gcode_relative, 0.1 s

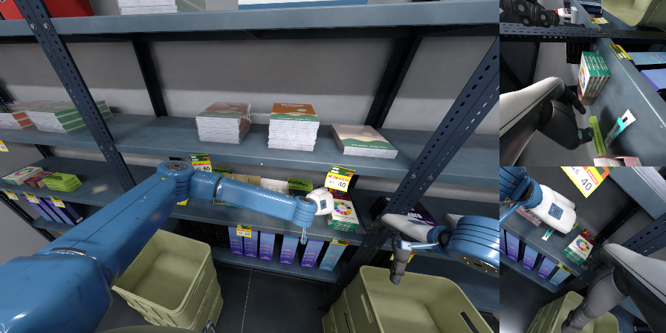R 513 -363 158, 0 0 -100, 100 0 0, 136, tips 21 -16 175, 30 149 177, 6 149 178, -18 150 173, -40 147 146. L 754 -175 101, 77 18 -61, -26 96 -5, 22, tips 22 -36 177, 23 -97 178, 8 -61 106, -14 -57 94, -30 -56 85. Camera 144 11 697, 81 15 -56, 18 -98 0

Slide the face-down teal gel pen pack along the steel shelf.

T2 G91 G1 X2.7 Y8.9 Z-13.7 A0.1 B0.1 C-0.5 S21.3
T2 M100 (middle) -1.2 0.8 0.0
